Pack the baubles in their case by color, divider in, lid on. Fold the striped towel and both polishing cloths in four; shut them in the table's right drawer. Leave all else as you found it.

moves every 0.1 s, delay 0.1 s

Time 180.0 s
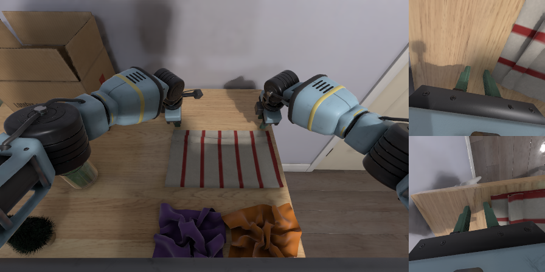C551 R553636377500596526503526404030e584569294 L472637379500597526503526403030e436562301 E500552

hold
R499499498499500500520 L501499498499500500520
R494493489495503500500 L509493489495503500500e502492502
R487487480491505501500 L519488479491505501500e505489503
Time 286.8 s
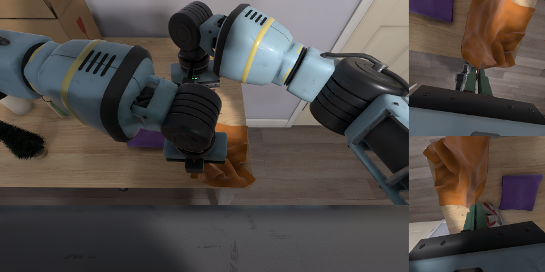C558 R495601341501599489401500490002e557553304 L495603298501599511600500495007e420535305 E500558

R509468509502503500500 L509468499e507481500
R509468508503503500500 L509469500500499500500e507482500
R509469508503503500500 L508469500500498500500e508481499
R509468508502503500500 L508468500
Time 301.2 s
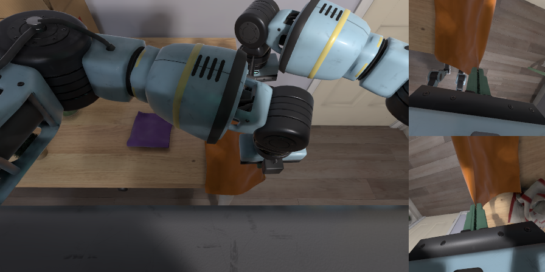C558 R532605348512599498401512500002e585550301 L531607298512598513599488498002e451540305 E500558

hold
R503489500e502491501 L504489499
R507478500 L507479499
R508474501 L508475500
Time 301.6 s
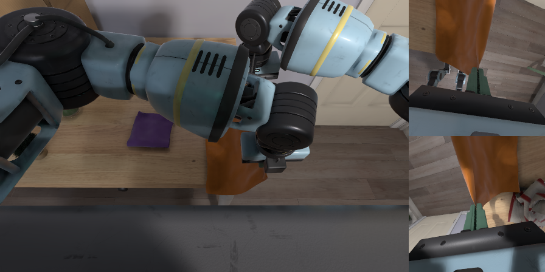C558 R533601348512599499401512500002e586547301 L533602298512598513599488498002e452537304 E500558

R508476500 L508475500
R508474501 L508474500
R508474500 L508474500
R508474500 L507475500
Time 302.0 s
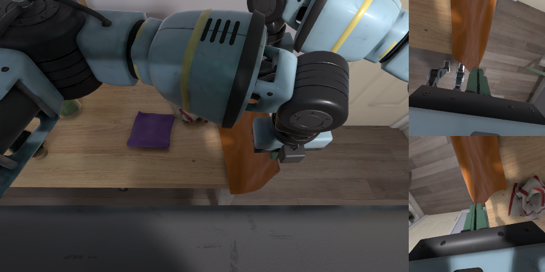C558 R537590348512599498401512500002e589542300 L536591298512598513599488498002e454532304 E500558

R508475500 L507475500
R507476500e504480499 L508476500e507485497
R507477500e504476498 L508477500e508485497
R508476500e504479498 L508477500e507487496
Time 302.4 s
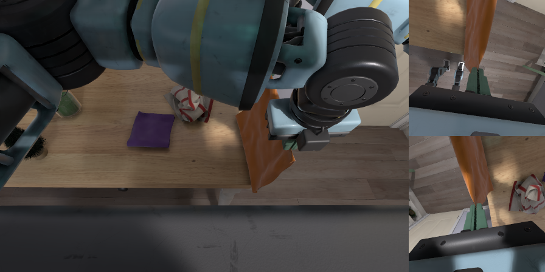C558 R540579348512599499401512500002e591534300 L540580298512598513599488498002e457526302 E500558

R508479500e503482498 L508479499
R508483500e504483497 L508483500
R507488501e504487497 L506488500
R506497501 L505498500
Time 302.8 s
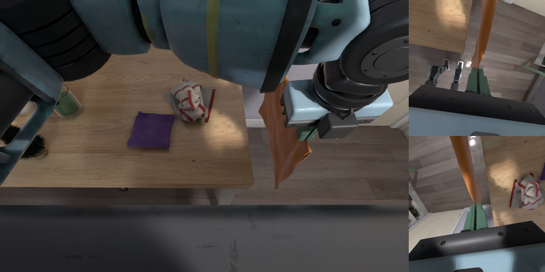C558 R543572348512599498401512500002e593527298 L543573298512598513599488498002e460522301 E500558

R504508500 L505508500
R501520500 L502519501500500501500
R498526500500500501500 L498525501
R498518500 L497518500500500501500
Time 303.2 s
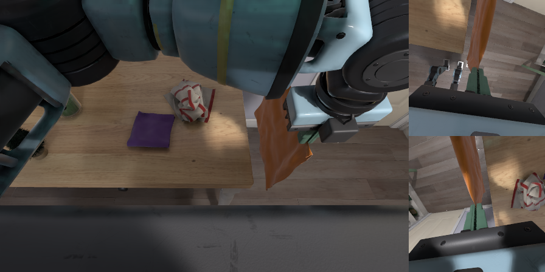C558 R544579348511599498401511500002e594531298 L544580298511599513599489498002e462526301 E500558

R499505500500500501500 L498506500
hold
hold
hold
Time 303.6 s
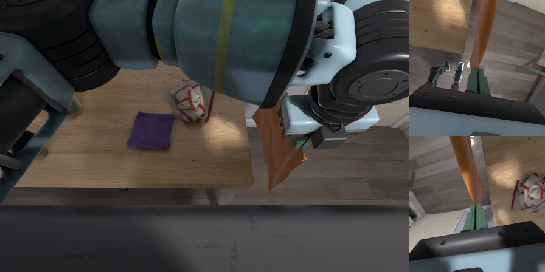C558 R544580348510599498401510500002e594532298 L543581298511599513599490498002e462527301 E500558

hold
hold
hold
hold
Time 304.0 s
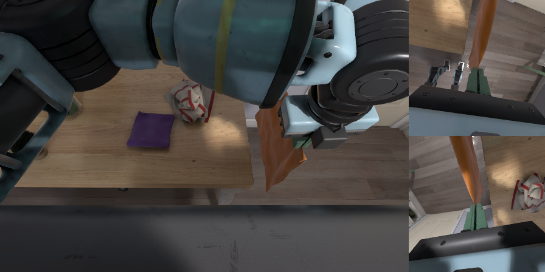C558 R544580348510599498401510500002e595532298 L543581298511599513599490498002e462527301 E500558

hold
hold
hold
hold
